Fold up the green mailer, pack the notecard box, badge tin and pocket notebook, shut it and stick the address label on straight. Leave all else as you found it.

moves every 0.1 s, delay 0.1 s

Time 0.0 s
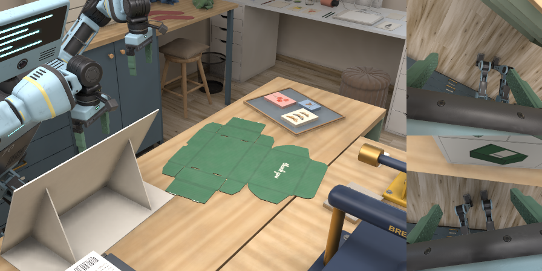C531 R421675520500600500466500406110e365639471 L444658614501600500466500406110e399624675

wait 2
B501503499
B502505497
B503508496
B503511495
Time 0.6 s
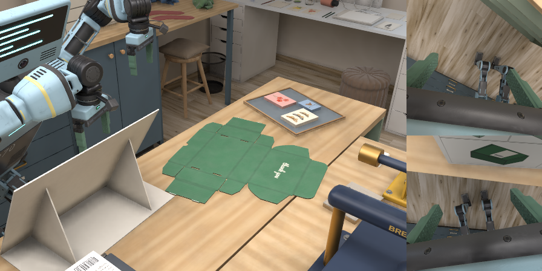C531 R422675520500600500465500406110e365639472 L445658615501600500465500406110e401624675

B504513494
B505515493
B506518491
B507521490
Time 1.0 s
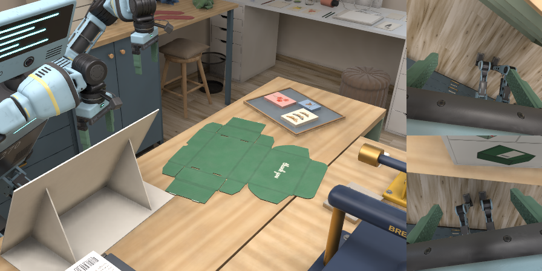C531 R425675523500600500463500407110e367639477 L450657617501600500463500407110e407624679

B507523489
B508525488
B509526487
B509528486
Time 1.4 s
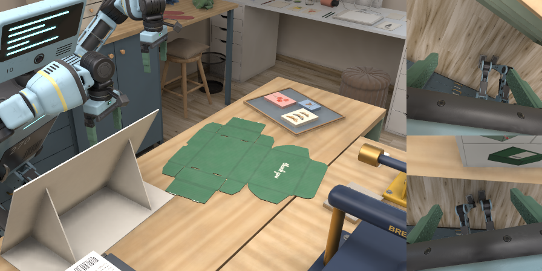C531 R429675528500600500460500408110e370639483 L458657621501600500460500408110e417624684

B510530486
B511532485
B511534484
B511535483
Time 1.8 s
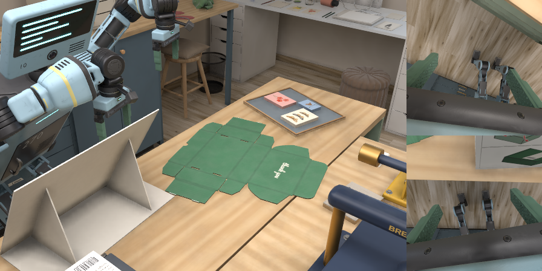C531 R436675534500600500456500410110e374639492 L468658626501600500456500410110e431624690

B512536482
B513538482
B513539482
B513539481
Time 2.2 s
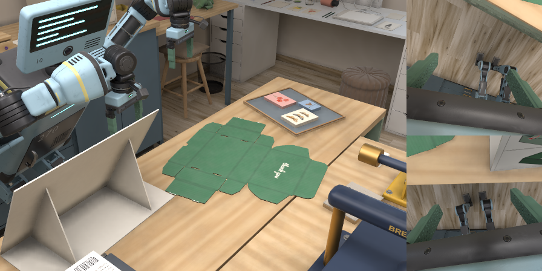C531 R444675540500600500451500413110e380639502 L481658630501600500451500413110e447624697

B513539481
B514540481
B514540480
B514541480
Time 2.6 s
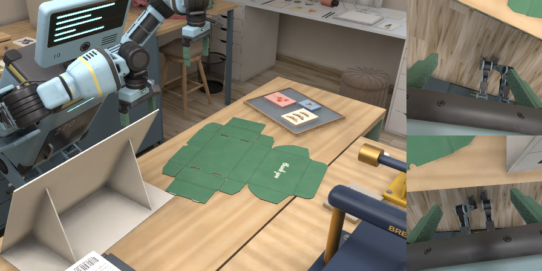C531 R452675547500600500446500416110e386639512 L495658634501600499446500416110e465624703

B513541481
B513540481
B513539481
B513539481
